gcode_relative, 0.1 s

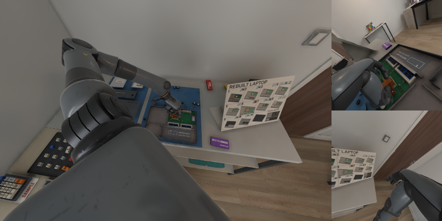R 582 -241 430, 0 0 -100, 100 0 0, 96, tips 17 -13 122, 29 106 123, 6 107 125, -18 107 121. L 411 315 47, -6 -8 -100, -47 88 -4, 7, tips 17 -30 108, 25 -63 109, 6 -44 75, -13 -40 67. Base. Head 48 55. Camera 99 54 662, 39 43 -82, 74 -68 0

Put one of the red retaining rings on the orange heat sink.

T2 G91 G1 X4.1 Y4.5 Z0.6 A0.0 B0.0 C0.0 S7.8
